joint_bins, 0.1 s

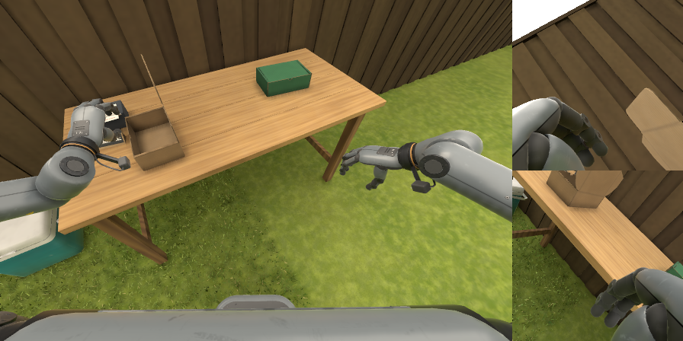R joints -15 83 0 129 87 -45 -16, 458 -300 153, 3 4 -100, 70 71 5, 63, tips 17 7 124, 27 86 125, 6 86 125, -16 86 121. L joints 15 106 -53 121 -41 -50 142, 570 386 270, 75 14 -65, -64 -11 -76, 36, tips 16 -21 124, 26 -73 125, 6 -73 125, -15 -74 121. Torso joints 674. Base. Head -1 53. Camera 123 -2 641, 60 -1 -80, -1 -100 0

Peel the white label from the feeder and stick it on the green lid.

128 128 128 128 128 128 128 166 128 128 128 128 128 128 128 128 128 128 128 128 128 128 128 128 128 128 128 96 128 128 128 128 128 128 128 128 128 128 128 128 128 152 128 136 128 128
